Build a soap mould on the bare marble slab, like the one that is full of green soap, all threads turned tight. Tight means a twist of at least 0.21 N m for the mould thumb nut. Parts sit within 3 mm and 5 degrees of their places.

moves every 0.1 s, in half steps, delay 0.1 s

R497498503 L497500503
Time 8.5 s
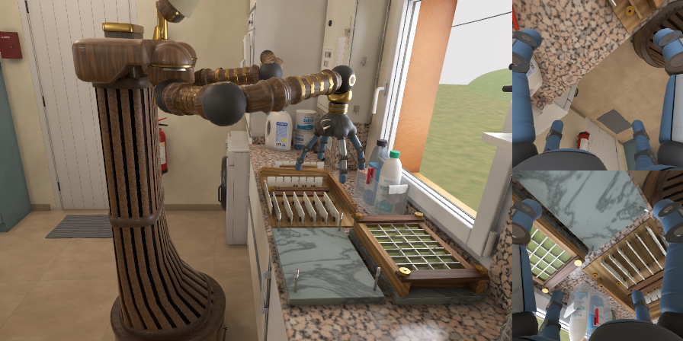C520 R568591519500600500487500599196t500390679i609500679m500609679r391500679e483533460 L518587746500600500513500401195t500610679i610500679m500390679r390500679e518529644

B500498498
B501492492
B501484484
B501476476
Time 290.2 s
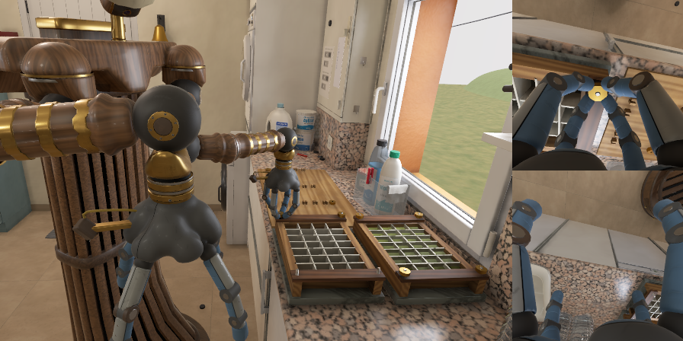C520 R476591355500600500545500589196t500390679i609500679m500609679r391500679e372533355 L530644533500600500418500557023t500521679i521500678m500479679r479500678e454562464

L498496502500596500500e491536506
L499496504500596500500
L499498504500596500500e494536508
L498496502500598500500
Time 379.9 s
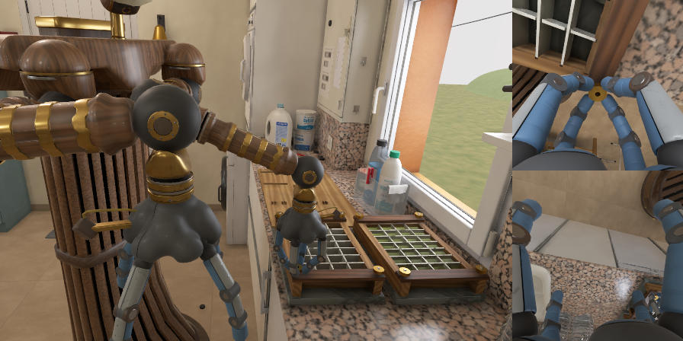C520 R476591355500600500545500589196t500390679i609500679m500609679r391500679e372533355 L537643449500600500593500463022t500521678i521500678m500479678r479500678e441534462

L498502502500546500500i487501493r514500493e508502500
L498500502500578500500
L498498502500594500500e506496501
L498498502500596500500
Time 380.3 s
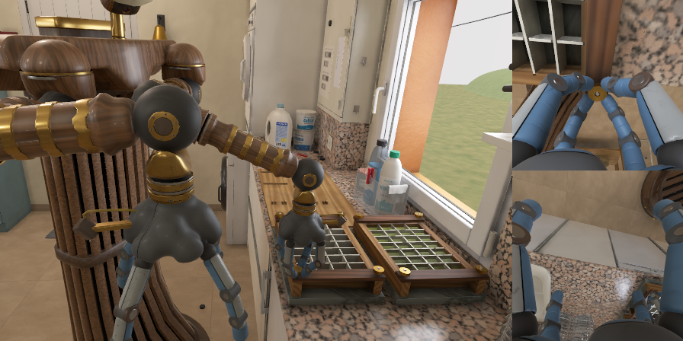C520 R476591355500600500545500589196t500390679i609500679m500609679r391500679e372533355 L537644449500600500576500435022t500521678i521500678m500479678r479500678e441534462

L498498502498596500500e511492502
L498498502498596500500e515486503
L498498502500596500500
L498498502500596500500e513484503
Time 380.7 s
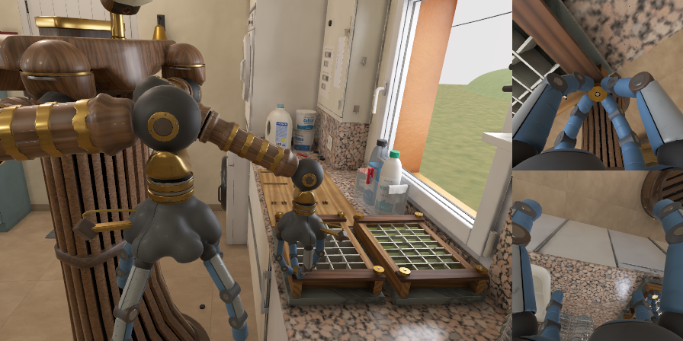C520 R476591355500600500545500589196t500390679i609500679m500609679r391500679e372533355 L537644449500600500513500401022t500521678i521500678m500479678r479500678e442531462

L498498502500594500500e522472505
L498498502500594500500
L498498502500596500500e513488503
L498496502498596500500
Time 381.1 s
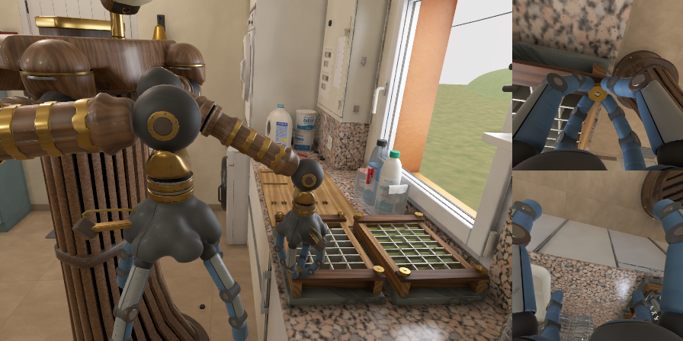C520 R476591355500600500545500589196t500390679i609500679m500609679r391500679e372533355 L537644449500600500444500417022t500521678i521500678m500479678r479500678e445527463

L499498504498596500500e513490503
L498498502500596500500e513490503
L498496502500594500500e517486504
L498496502500594500500
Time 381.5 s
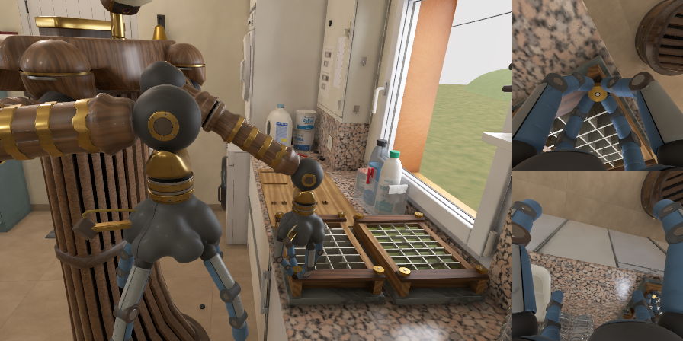C520 R476591355500600500545500589196t500390679i609500679m500609679r391500679e372533355 L537644449500600500403500476022t500521678i521500678m500479678r478500678e447523464

L500498502500596500500e517490504
L500496502500596500500e520486506
L500496502500594500500e520482508
L498498502500594500500
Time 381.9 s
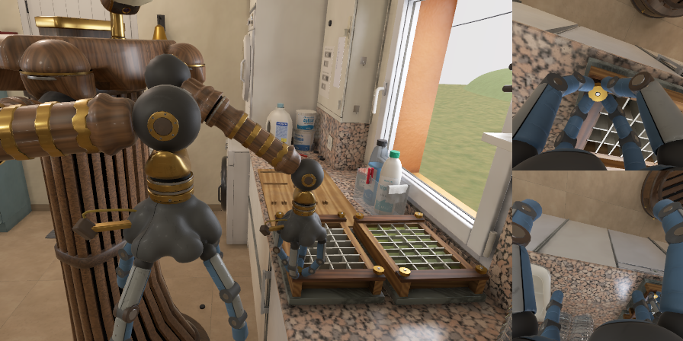C520 R476591355500600500545500589196t500390679i609500679m500609679r391500679e372533355 L537644449500600500411500546022t500521679i520500678m500479678r478501679e449519465

L500496502498596500500e522484507
L500496502500598500500
L500496502500600500500e523482509
L498496502500600500500
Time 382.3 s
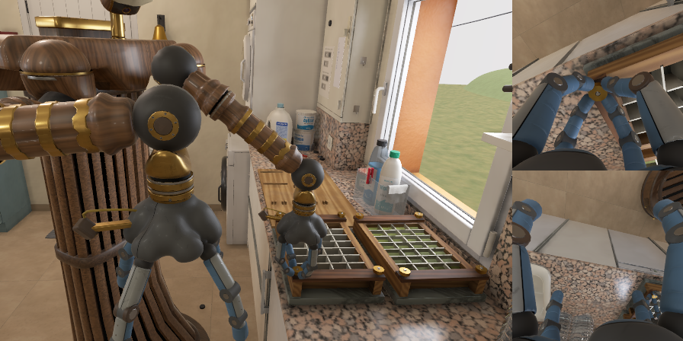C520 R476591355500600500545500589196t500390679i609500679m500609679r391500679e372533355 L537644449500600500464500593022t500521679i521500678m500479678r479501678e453514467

L500498502498600500500e525480511
L500496502498600500500
L500496502500600500500e527482512
L498496502500600498500
